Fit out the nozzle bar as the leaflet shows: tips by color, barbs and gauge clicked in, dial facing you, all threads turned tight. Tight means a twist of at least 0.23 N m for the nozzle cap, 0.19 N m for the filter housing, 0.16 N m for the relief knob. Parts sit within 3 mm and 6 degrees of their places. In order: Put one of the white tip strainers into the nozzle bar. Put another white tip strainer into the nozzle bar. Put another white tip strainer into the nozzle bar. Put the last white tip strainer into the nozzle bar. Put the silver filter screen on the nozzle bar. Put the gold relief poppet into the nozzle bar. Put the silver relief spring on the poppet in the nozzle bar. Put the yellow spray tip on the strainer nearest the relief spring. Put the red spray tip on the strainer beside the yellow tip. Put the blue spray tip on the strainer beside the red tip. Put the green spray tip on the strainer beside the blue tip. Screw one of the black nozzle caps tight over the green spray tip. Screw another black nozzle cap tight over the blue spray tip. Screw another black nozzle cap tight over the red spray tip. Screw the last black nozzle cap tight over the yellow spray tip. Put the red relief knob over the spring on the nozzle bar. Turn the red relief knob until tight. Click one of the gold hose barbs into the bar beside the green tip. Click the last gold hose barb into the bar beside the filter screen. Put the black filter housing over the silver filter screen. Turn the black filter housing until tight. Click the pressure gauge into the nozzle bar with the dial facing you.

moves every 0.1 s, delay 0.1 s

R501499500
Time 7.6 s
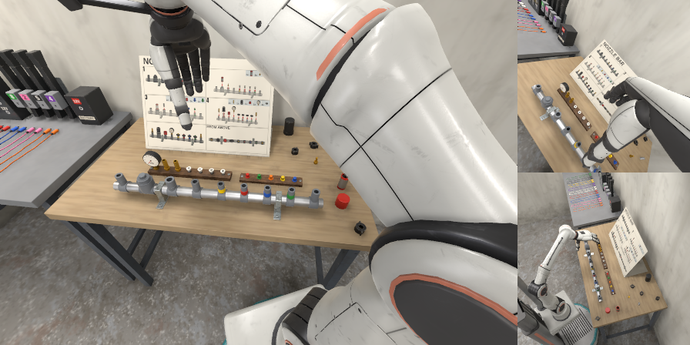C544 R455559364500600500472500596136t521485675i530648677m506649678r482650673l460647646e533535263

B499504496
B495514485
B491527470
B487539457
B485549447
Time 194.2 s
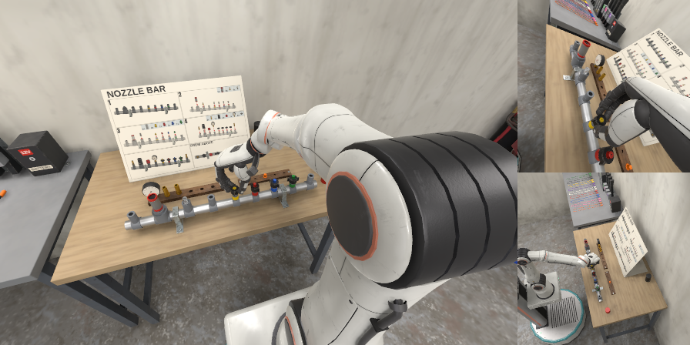C544 R476643374500600499409501540022t521542676i534586678m509585678r486561580l469559572e527535274

R501504499
R501502500
hold
hold
R501502500500512500500t501523493i498488496m500489496r500500501l501499501
R501502500500524500500t503538486i497481493m499482493l501499502
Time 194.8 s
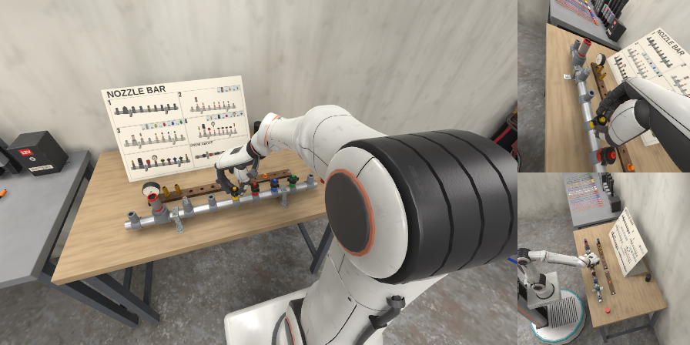C544 R476644374500600499411500546022t521543676i534586678m509585678r486561580l469559572e527535273

R501502499501528500500t504545481i496477490m498479490l501500501
R500502499501525500500t505545481i496476491m498478490r499500499
R500501500501519500500t505545481l500501499
R500501500501517500500
R500501500500516499500r500501499
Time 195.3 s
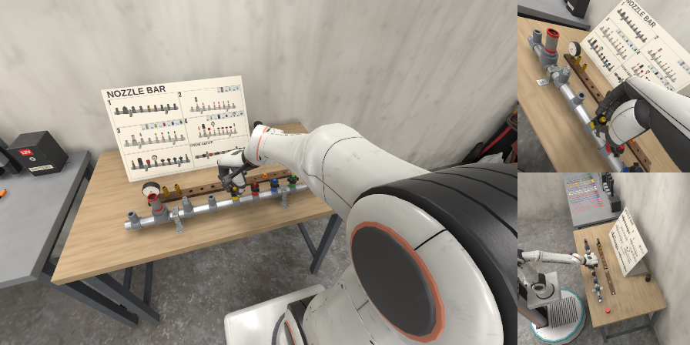C544 R476644374500600500438500579019t520544676i535584678m507584678r485560580l469560573e529535263

R500501500500516499500
R500501500501516500500
R499501500501516500500
R499501500500515500500
R499501500500515500500t507545481
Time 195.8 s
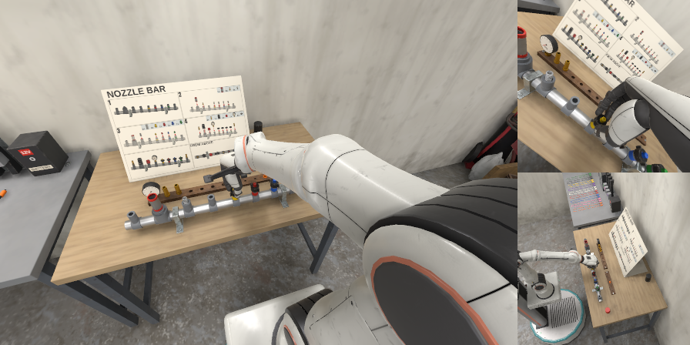C544 R476644374500600500464500593019t519544676i535583678m507584678r486561580l469560572e531535261

R499501500500515500500
R499501500500515500500
R499501500500516500500
R499501500500520499500
R498501500500525499500
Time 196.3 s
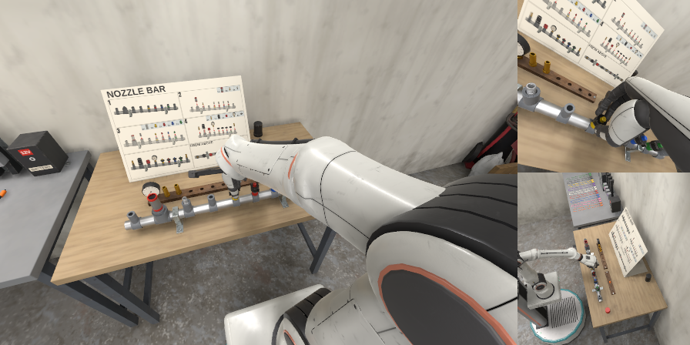C544 R477644374500600500499500600018t519544676i535583678m507584678r486561580l469560572e531535262

R498501501500527500500t508545481i494478491
R499501501500532500500
R499501501500539500500
R499501501500545500500
R499501501499547499500t512545481m500477489
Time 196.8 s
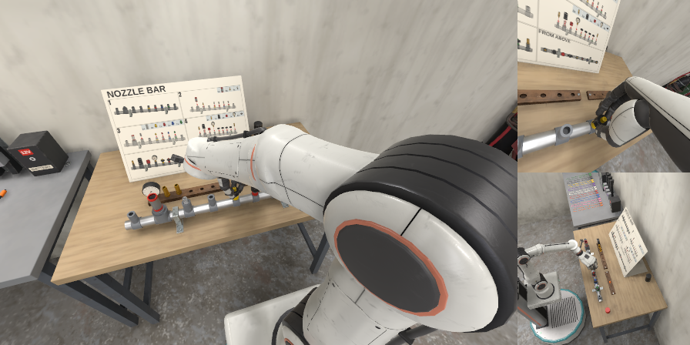C544 R476644374499600501556500583019t515544676i533583678m507586679r486561580l469560572e523535274

R500501500499537499500
R501501498499518500500t519545481m499473487
R502501497499507500500t522545481i497482492m499471486
hold
Rt524545481i496482492
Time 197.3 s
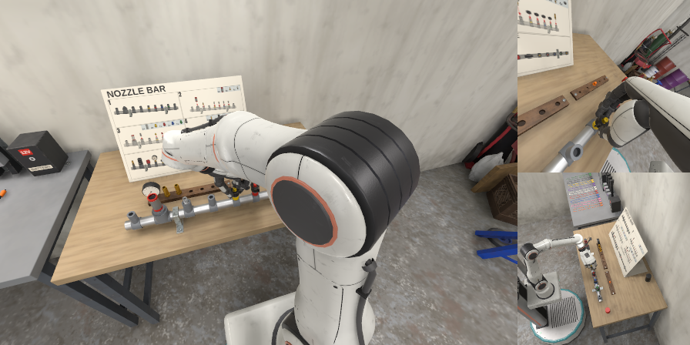C544 R476645374501600501580499560018t512545675i535580677m514588679r486561580l469560572e515536282

Rt511524493i497490496m496485494
R500500499499501501500t497500500i499499500m497499500
Rt497500499i499500499m498501500
R501501499500500501500t499499500i499500500m499501500
R501501498t501498500i499501500m499501500
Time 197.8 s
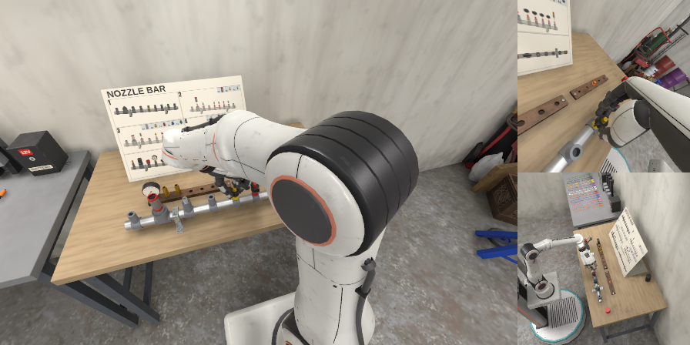C544 R476645374500600500580500560023t509543675i534583677m513591679r486561580l469560572e516536281

R501500498500500500500t501498500i500501500m499502500
Rt505493501i500510500m498506499r500497504l501497503
Rt508493501i500515500m498508498r500496505l500498504
R501495499t508496501i499513500m498507498r500498509l501497508
R501487500t506499500i500505500m498502499r500499507l501500505
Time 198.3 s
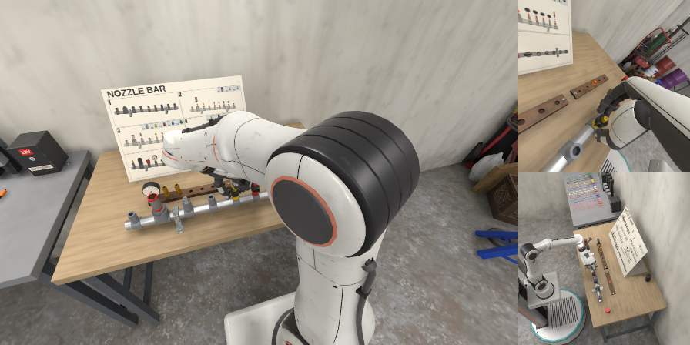C544 R476644374500600500580500560042t518535676i534598678m510599678r486558586l469557577e516536281

R504478501500499500500m499498500r500500506l501500503
R508472502500497500500t502500500i500498500l500500502
R519471507500493500500r500500503l500500502
R534476513500488500500l500500502
R546483517500485500500r500500502l501500502
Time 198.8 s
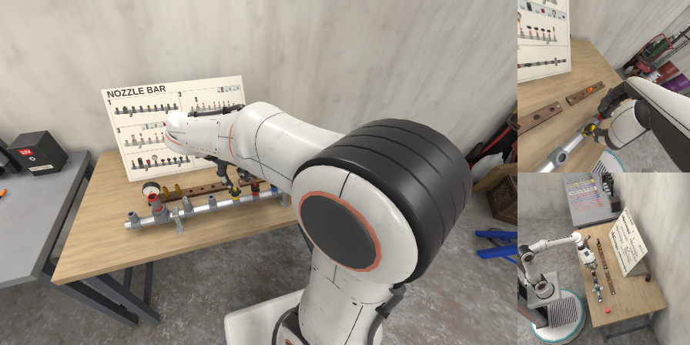C544 R487631378500600500571500571040t521535676i534597678m509597678r486557593l469557583e524535274

R550490517500483500500
R552496518500482500500l501499501
R551500518501482500500l500499501
R551502519502482500500
R551504518502483500500
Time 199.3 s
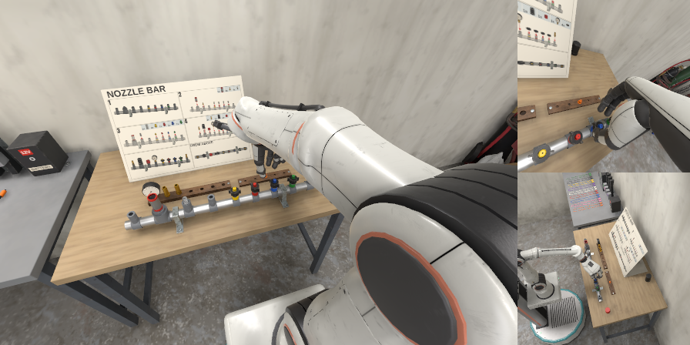C544 R511629388499600499545502589040t521535676i534597678m509597678r486557594l469555584e529535262

R548506517501484499500
R545507516501485499500
R541507515502486499500
R538508514502488500500
R536509513502489500500
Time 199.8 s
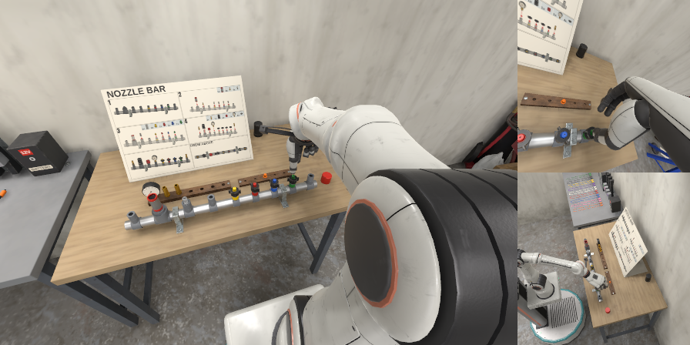C544 R534633396500600499518501598040t521535676i534597678m509597678r486557594l469555584e527535267

R535510512501489500500
R536510513501488499500
R536511513501488499500
R535513512501488500500
R538517513501487500500
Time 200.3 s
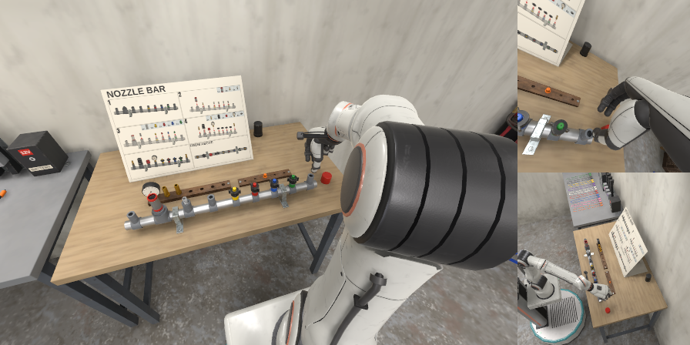C544 R553639404500600499495501600040t521535676i534597678m509597678r486557594l469555584e532535281

R540521514501486500500
R539527514500486500500
R534530512500488499500
R522526507501493499500
R510519503501497499500
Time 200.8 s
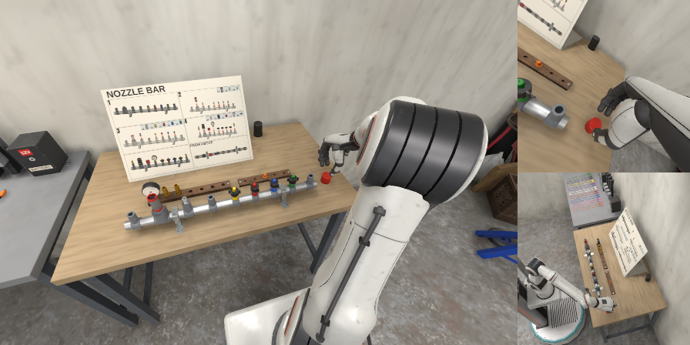C544 R571653411499600499473501596040t521535676i534597678m509597678r486557594l469555584e544542299

R502509500501499499500
hold
hold
hold
hold
